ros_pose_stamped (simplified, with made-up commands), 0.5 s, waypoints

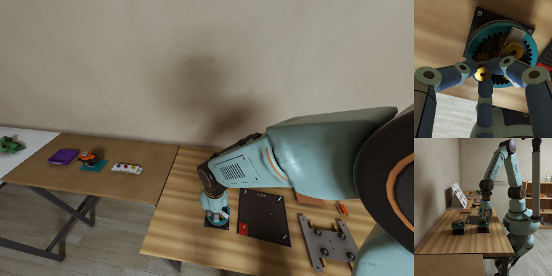R 287 189 91, 0 0 -100, -34 -94 0, 14, tips 0 -15 147, 14 5 146, -11 10 147. Base. Camera 59 210 669, 74 0 -68, 0 -100 0
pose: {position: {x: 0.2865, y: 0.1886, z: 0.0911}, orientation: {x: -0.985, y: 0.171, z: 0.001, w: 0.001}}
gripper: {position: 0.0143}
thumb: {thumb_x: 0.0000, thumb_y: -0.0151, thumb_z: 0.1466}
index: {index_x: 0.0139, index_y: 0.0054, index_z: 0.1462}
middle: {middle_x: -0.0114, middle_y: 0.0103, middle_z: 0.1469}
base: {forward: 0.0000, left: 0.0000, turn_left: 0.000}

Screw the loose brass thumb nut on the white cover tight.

pose: {position: {x: 0.2861, y: 0.1887, z: 0.0919}, orientation: {x: -0.985, y: 0.172, z: 0.001, w: 0.001}}
gripper: {position: 0.0224}
thumb: {thumb_x: 0.0000, thumb_y: -0.0191, thumb_z: 0.1465}
index: {index_x: 0.0171, index_y: 0.0069, index_z: 0.1460}
middle: {middle_x: -0.0148, middle_y: 0.0118, middle_z: 0.1467}
base: {forward: -0.0006, left: 0.0004, turn_left: 0.000}
